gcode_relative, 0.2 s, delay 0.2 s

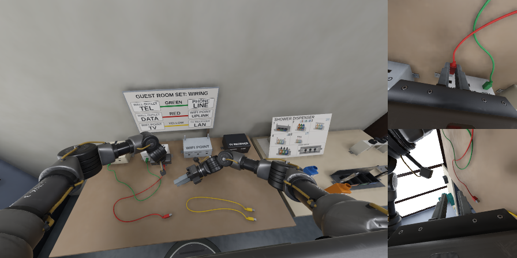R 416 44 968, -25 93 -28, 8 -27 -96, 26. L 573 132 897, 26 0 -97, 1 100 0, 14. Base. Camera 132 -8 1621, 71 -7 -70, -10 -99 0

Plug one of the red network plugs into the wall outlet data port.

T2 G91 G1 X0.3 Y0.1 Z-0.3 A0.0 B0.0 C0.0 S0.0
